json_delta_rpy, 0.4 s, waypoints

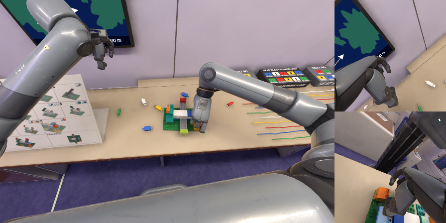R 388 -198 837, 5 -1 -100, -90 42 -4, 21, tips 17 21 107, 26 72 109, 6 44 75, -13 41 66. L 595 144 1041, 1 0 -100, -99 17 -1, 25, tips 17 -18 108, 27 -75 109, 6 -44 75, -13 -40 67. Base. Head -9 56. Camera 120 -11 1364, 55 -9 -83, -16 -99 0

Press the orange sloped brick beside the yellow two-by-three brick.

{"right": {"position": {"x": 1.1, "y": -2.3, "z": 0.8}, "rotation": {"roll": 0.2, "pitch": 2.7, "yaw": 0.0}, "grip": 0.10, "thumb": {"thumb_x": 0.0, "thumb_y": 4.7, "thumb_z": 0.1}, "index": {"index_x": -0.6, "index_y": -9.1, "index_z": 0.1}, "middle": {"middle_x": 0.0, "middle_y": 0.0, "middle_z": 1.0}, "ring": {"ring_x": 0.0, "ring_y": 0.0, "ring_z": 1.0}}, "left": {"position": {"x": 0.0, "y": -0.1, "z": 0.0}, "thumb": {"thumb_x": 0.1, "thumb_y": -0.1, "thumb_z": 0.0}, "index": {"index_x": 0.2, "index_y": 0.0, "index_z": 0.0}, "middle": {"middle_x": 0.0, "middle_y": -0.1, "middle_z": 0.7}, "ring": {"ring_x": -0.1, "ring_y": 0.0, "ring_z": 0.1}}, "head": {"pan": -0.2, "tilt": -0.1}}
